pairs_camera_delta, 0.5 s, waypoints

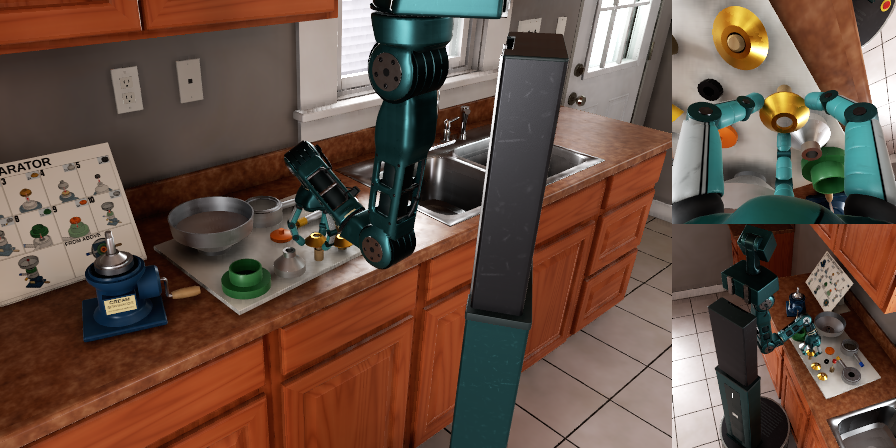R -47 36 1399, -1 88 47, -37 43 -82, 53, tips 0 -34 152, 30 17 152, -31 18 152. Base. Camera 752, 1 -89 -46

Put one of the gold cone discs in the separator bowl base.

position x=-151 y=-61 z=-86 rotation rx=-0.1 ry=-21.4 rz=-11.3 grip=-15 thumb thumb_x=+0 thumb_y=+5 thumb_z=-1 index index_x=-6 index_y=-4 index_z=-2 middle middle_x=+6 middle_y=-4 middle_z=-2 | base forward=+0 left=+0 turn_left=+0.0
